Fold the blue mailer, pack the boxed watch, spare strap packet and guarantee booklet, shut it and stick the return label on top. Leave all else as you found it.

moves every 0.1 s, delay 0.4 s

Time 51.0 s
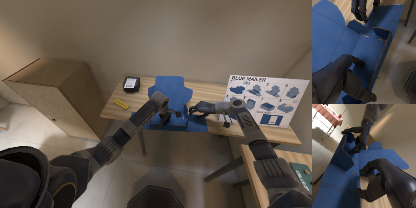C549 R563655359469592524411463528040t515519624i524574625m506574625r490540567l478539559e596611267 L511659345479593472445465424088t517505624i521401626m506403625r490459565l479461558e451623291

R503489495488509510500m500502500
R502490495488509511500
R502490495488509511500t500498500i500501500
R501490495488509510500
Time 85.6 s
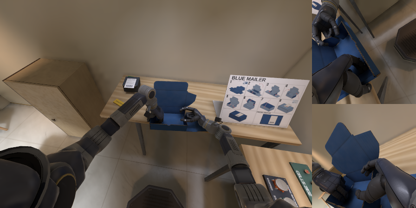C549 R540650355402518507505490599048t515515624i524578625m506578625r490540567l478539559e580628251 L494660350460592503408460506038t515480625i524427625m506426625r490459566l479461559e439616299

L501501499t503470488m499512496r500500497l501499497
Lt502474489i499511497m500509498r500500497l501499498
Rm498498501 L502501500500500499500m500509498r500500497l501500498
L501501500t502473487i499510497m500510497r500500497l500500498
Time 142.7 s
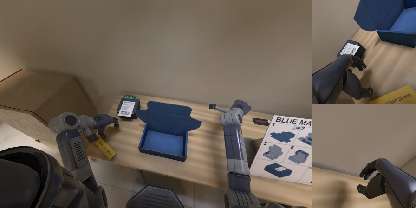C549 R619639354548583529558446560020t515529624i524564626m506564625r490540566l478539559e571632248 L439642323500600500440500420058t515490624i524417626m507417625r490460566l479461560e443636248

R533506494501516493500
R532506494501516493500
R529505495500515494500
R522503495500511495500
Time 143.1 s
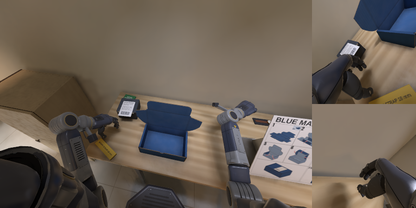C549 R634641354563576519564436543020t515529624i524564626m506564625r490540566l478539559e575629255 L439642323500600500440500420058t515490624i524417626m507417625r490460566l479461560e443636248

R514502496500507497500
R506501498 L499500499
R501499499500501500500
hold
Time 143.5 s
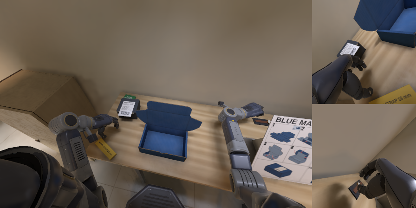C549 R648643351573569504565429527020t515529624i524564626m506564625r490540566l478539559e579623264 L439642323500600500440500420058t515490624i524417626m507417625r490460566l479461560e443636248

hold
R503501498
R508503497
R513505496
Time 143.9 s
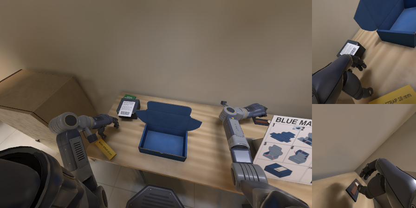C549 R651644351574567501565428524020t515529624i524564626m506564625r490540566l478539559e580622266 L439643323500600500440500420058t515490624i524417626m507417625r490460566l479461560e443636248

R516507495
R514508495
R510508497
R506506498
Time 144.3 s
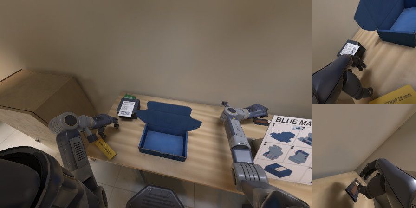C549 R653645350574567501565428524020t515529624i524564626m506564625r490540566l478539559e580622266 L439643323500600500440500420058t515490624i524417626m507417625r490460566l479461560e443636248

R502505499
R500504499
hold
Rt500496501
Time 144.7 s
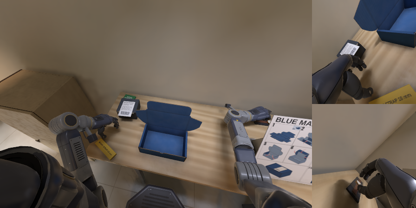C549 R659649349574567501565428524019t515530624i524564626m506564625r490540566l478539559e582621266 L439642323500600500440500420058t515490624i524417626m507417625r490460566l479461560e443636248

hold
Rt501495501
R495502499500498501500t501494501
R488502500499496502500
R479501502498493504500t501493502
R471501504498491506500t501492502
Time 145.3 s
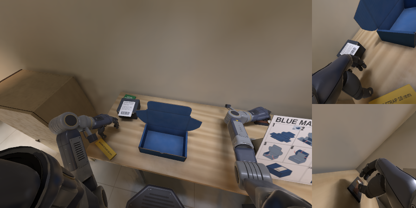C549 R659649349574567501565428524017t514532624i524564626m506564625r490540566l478539559e582620267 L439643323500600500440500420058t515490624i524417626m507417625r490460566l479461560e443636248

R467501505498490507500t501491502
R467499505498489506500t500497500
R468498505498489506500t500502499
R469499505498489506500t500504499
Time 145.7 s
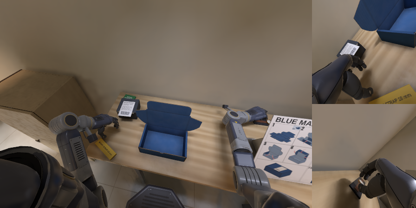C549 R650650351570571506566432532020t515529625i524564626m506565625r490540566l478539559e579625261 L439643323500600500440500420058t515490624i524417626m507417625r490460566l479461560e443636248

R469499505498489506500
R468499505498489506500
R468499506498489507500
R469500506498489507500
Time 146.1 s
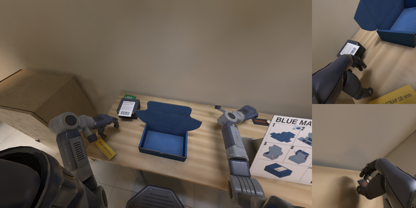C549 R636650354561578515566440545022t515527625i524564626m506565625r490540566l478539559e575629255 L439642323500600500440500420058t515490624i524417626m507417625r490460566l479461560e443636248

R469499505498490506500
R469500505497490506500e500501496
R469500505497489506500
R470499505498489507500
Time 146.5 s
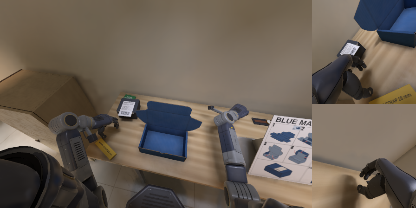C549 R621650357550584522563448558020t515529624i524564626m506565625r490540566l478539559e571631252 L439643323500600500440500420058t515490624i524417626m507417625r490460566l479461560e443636248

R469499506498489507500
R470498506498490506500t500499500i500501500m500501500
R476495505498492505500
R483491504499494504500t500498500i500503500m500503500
